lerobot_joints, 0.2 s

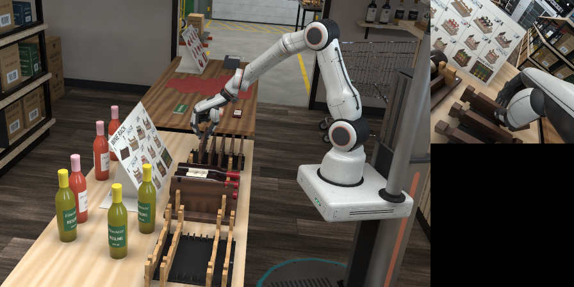R joints 53 22 110 48 30 -89, 502 -418 121, 3 0 -100, 95 -30 3, 5, tips 22 53 176, 33 80 177, 10 80 177, -14 57 86, -30 57 77. Torso joints 478. Base. Camera 849 1362 897, -20 -89 -41, -98 19 6
{"j1.pos": 52.9, "j2.pos": 21.6, "j3.pos": 110.2, "j4.pos": 48.2, "j5.pos": 30.4, "j6.pos": -89.5, "grip.pos": 4, "thumb_x.pos": 21.7, "thumb_y.pos": 53.3, "thumb_z.pos": 175.8, "index_x.pos": 33.0, "index_y.pos": 80.0, "index_z.pos": 177.3, "middle_x.pos": 10.3, "middle_y.pos": 80.0, "middle_z.pos": 177.4, "ring_x.pos": -13.6, "ring_y.pos": 57.2, "ring_z.pos": 85.6, "little_x.pos": -29.8, "little_y.pos": 56.6, "little_z.pos": 77.2, "t1.pos": 478.4, "forward.pos": 0.0, "left.pos": 0.0, "turn_left.pos": 0.0}

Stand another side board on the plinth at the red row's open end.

{"j1.pos": 52.3, "j2.pos": 19.0, "j3.pos": 109.0, "j4.pos": 40.6, "j5.pos": 32.2, "j6.pos": -81.6, "grip.pos": 0, "thumb_x.pos": 26.2, "thumb_y.pos": 91.3, "thumb_z.pos": 158.6, "index_x.pos": 29.7, "index_y.pos": 62.4, "index_z.pos": 169.9, "middle_x.pos": 7.3, "middle_y.pos": 61.6, "middle_z.pos": 167.7, "ring_x.pos": -13.6, "ring_y.pos": 58.0, "ring_z.pos": 82.6, "little_x.pos": -29.7, "little_y.pos": 57.3, "little_z.pos": 75.0, "t1.pos": 478.5, "forward.pos": 0.1, "left.pos": -0.1, "turn_left.pos": 0.0}
